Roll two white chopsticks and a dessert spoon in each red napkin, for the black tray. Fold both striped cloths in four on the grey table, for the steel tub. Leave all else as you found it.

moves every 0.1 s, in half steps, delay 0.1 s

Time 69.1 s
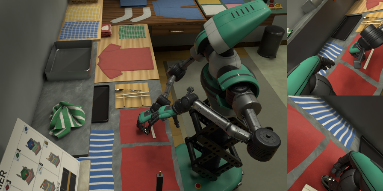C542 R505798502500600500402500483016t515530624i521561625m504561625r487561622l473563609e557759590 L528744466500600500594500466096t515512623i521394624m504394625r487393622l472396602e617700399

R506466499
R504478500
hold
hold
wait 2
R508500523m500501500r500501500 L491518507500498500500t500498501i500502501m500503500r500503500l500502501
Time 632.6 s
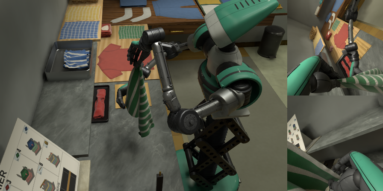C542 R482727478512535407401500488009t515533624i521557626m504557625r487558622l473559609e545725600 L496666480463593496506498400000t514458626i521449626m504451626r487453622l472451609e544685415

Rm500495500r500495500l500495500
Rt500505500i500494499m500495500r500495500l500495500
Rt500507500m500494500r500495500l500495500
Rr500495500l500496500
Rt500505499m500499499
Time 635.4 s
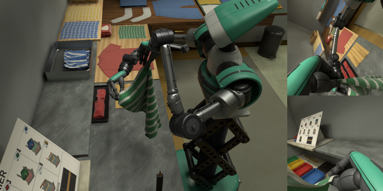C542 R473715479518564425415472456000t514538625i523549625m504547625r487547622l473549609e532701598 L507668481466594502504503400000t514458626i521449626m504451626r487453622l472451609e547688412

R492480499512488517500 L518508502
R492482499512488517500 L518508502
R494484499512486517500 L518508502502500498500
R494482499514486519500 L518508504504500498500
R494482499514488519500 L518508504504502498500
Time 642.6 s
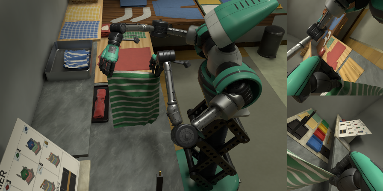C542 R462699504475596484496482402000t514539625i523549625m504548625r487547622l473549609e528685595 L519699509476596514491512401000t513458626i521449626m504451625r487453622l472451609e547710418

R499508536e502500504 L501508536
R499508536502502500500 L501508536
R501506534 L503506536
R501508534 L503506536
R499508536502500500500 L501508536498498500500
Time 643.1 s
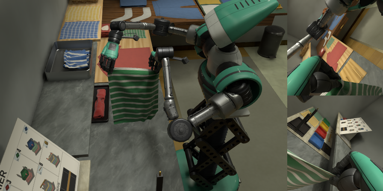C542 R461701513475596485495484401000t514539625i523549625m504548625r487547622l473549609e531685600 L519701518476596514491512401000t513458626i521449626m504451625r487453622l472451609e544709425

R499508538 L501508536
R499508536502502500500 L501508536
R499510536 L501508536
R501510534 L501508536
R501508536502500500500 L501508536
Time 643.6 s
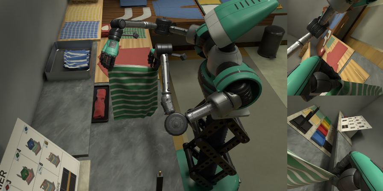C542 R460703523475596487495485401000t514539625i523549625m504548625r487547622l473549609e534687606 L517703528476596513492511401000t513458626i521449626m504451626r487453622l472451609e540708433

R499508536 L501506536
R499508536502502500500 L503508536
R499508534 L501508536
R501508534502502500500 L501508536
R501508534 L501506534498500500500
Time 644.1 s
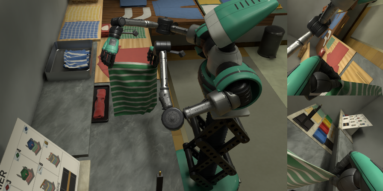C542 R459705531475596489495487401000t514539625i523549625m504548625r487547622l473549609e536688609 L517705537476596513492511401000t513458626i521449626m504451626r487453622l472451609e538708438

R502506522 L504504522
hold
hold
hold
hold
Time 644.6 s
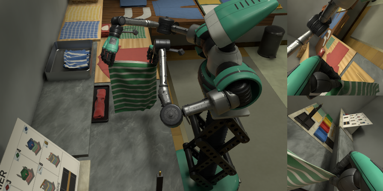C542 R459706535475596489494487401000t514539625i523549625m504548625r487547622l473549609e538688611 L516705540476596512492510401000t513458626i521449626m504451626r487453622l472451609e537707442

hold
hold
hold
hold
hold
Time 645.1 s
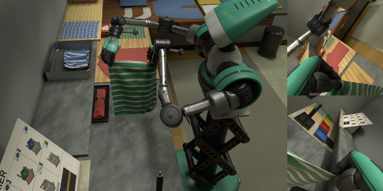C542 R459706535475596489494487401000t514539625i523549625m504548625r487547622l473549609e538688610 L516705540476596512492510401000t513458626i521449626m504451626r487453622l472451609e537707442

hold
hold
hold
hold
hold
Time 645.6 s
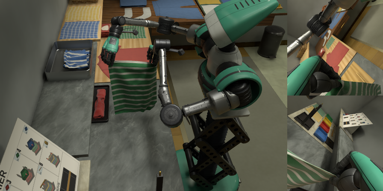C542 R459706535475596489494487401000t514539625i523549625m504548625r487547622l473549609e538688610 L516705540476596512492510401000t513458626i521449626m504451626r487453622l472451609e537707442

hold
hold
hold
hold
hold
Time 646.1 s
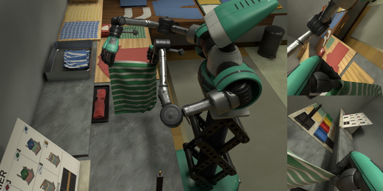C542 R459706535475596489494487401000t514539625i523549625m504548625r487547622l473549609e538688610 L517705540476596512492510401000t513458626i521449626m504451626r487453622l472451609e537707442

hold
hold
hold
hold
hold
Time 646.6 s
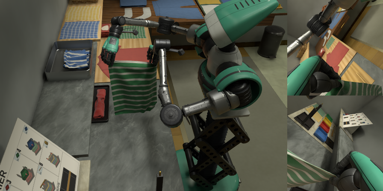C542 R459706535475596489494487401000t514539625i523549625m504548625r487547622l473549609e538688610 L517705540476596512492510401000t513458626i521449626m504451626r487453622l472451609e537707442

hold
hold
hold
hold
hold
hold
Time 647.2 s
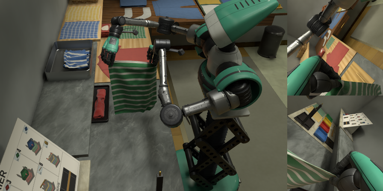C542 R459706535475596489494487401000t514539625i523549625m504548625r487547622l473549609e538688610 L517705540476596512492510401000t513458626i521449626m504451626r487453622l472451609e537707442

hold
hold
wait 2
R504512496502500500500 L506512495498500500500
R505524489 L505524491496500500500
R507528487504500500500e484504477 L505530489496498500500
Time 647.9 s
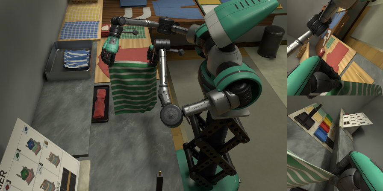C542 R459706535475596490494488401000t514539625i523549625m504548625r487547622l473549609e538688610 L517706540476596511492509401000t513458626i521449626m504451626r487453622l472451609e537707442

R505528488e486504479 L505528489496498500500
R505526488502502500500e484506477 L507528489496500500500
R507530487502502500500e484510477 L507528489496500500500
R507524483 L507526485496500500500
R506522477 L506524477
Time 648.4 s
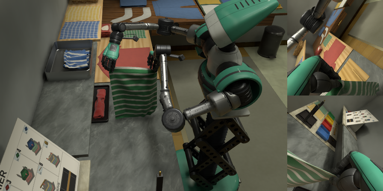C542 R460714531476597492493491401000t514539625i523549625m504548625r487547622l473549609e537690610 L517713537475597508492506400000t513458626i521449626m504451626r487453622l472451609e539711438

R506522475 L506522475498500500500
R506522473 L506522475
R506522473 L508522475498498500500
R506522475 L508522475
R506522475 L508522475498500498500
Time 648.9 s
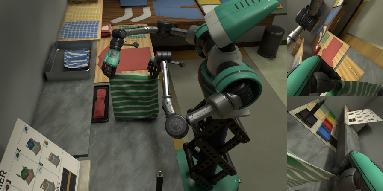C542 R460720525476597493493491401000t514539625i523549625m504548625r487547622l473549609e536692607 L517719530475597506493504400000t513458626i521449626m504451626r487453622l472451609e542714432

R506522475 L506522475
R504522476 L506522475498500500500
R504522476 L508522477
R506522475 L508524477498500500500
R506522477 L506522475
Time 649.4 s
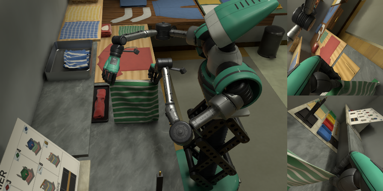C542 R461726518476597492493491401000t514539625i523549625m504548625r487547622l473549609e534695604 L518726523475597504494503400000t513458626i521449626m504451626r487453622l472451609e548717424

R506522475 L508522475498500500500
R506524475 L508526475
R506526475 L508526475496500500500
R506526473e483508465 L506526475
R506526473e485508467 L506526475
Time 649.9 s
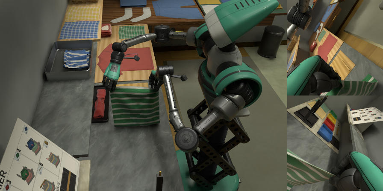C542 R462732511476597492493490401000t514539625i523549625m504548625r487547622l473549609e532697600 L519732516474597502494501400000t513458626i521449626m504451626r487453622l472451609e553719418

R504524476498500500500e485512465 L506526475498498498500
R506524475 L508526475
R506522475 L508524475498500500500
R505516486 L507516485
R504506496
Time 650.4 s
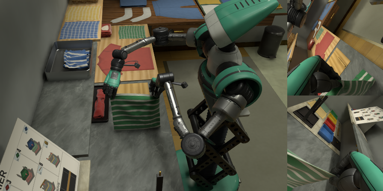C542 R462738505476597492494490401000t514539625i523549625m504548625r487547622l473549609e531699597 L519738510475597501494499400000t513458625i521449626m504451626r487453622l472451609e558721413

hold
hold
hold
L504500500
hold
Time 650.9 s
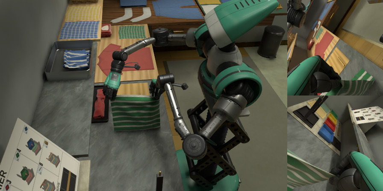C542 R462739504476597491494490401000t514539625i523549625m504548625r487547622l473549609e531699596 L519739509474597501494499400000t513458625i521449626m504451626r487453622l472451609e559721412

R502502500 L504502498
R503510492 L505512491
R504520482498500502500 L506520481498500500500
R506524475 L506524475
R506524473 L506526473
